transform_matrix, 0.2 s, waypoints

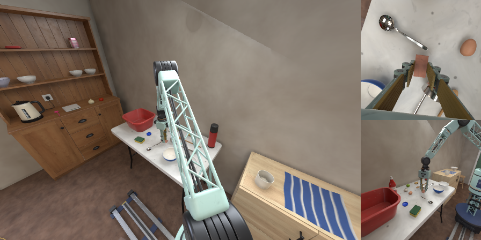R 750 -510 811, 0 0 -100, 34 -94 0, 37. Base. Camera 35 139 1633, 52 -67 -53, -79 -61 0
matrix: 0.941 0.339 0.002 0.750 0.339 -0.941 0.003 -0.510 0.003 -0.003 -1.000 0.811; gripper: 0.037
base: 0.000 0.000 0.000

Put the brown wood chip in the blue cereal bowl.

matrix: 0.941 0.339 0.002 0.747 0.339 -0.941 0.003 -0.509 0.003 -0.002 -1.000 0.824; gripper: 0.027
